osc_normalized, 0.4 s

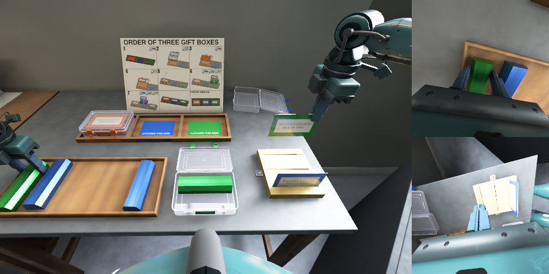R 517 -299 178, 0 -1 -100, -100 -1 0, 1. L 452 523 29, 2 0 -100, 3 -100 0, 45. Base. Head 0 43. Camera 112 0 478, 73 0 -68, 0 -100 0

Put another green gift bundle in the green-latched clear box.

[0.000, 0.000, 0.000, 0.000, 0.000, 0.000, 0.98, 0.000, 0.000, 0.101, 0.003, 0.000, -0.007, 0.28, 0.000, 0.000, 0.000, 0.000, 0.000]
